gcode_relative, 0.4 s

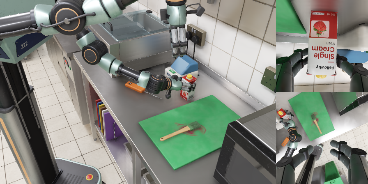R 666 -4 1336, 7 3 -100, 38 -92 0, 39, tips 0 -29 145, 12 27 146, -12 27 146. L 694 351 974, 58 74 -34, -79 62 0, 51, tips 0 34 146, 12 -34 147, -12 -34 147. Camera 769 -733 1706, -24 76 -60, 95 30 -1

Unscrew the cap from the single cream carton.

T1 G91 G1 X0.9 Y-0.1 Z-3.6 A0.4 B0.2 C-1.5 S39.8
T2 G91 G1 X0.0 Y-0.9 Z6.9 A0.0 B0.0 C0.0 S34.0
T2 M100 (thumb) 0.0 -13.7 -4.8
T2 M100 (index) 0.0 12.9 -3.4
T2 M100 (middle) 0.0 11.9 -3.4
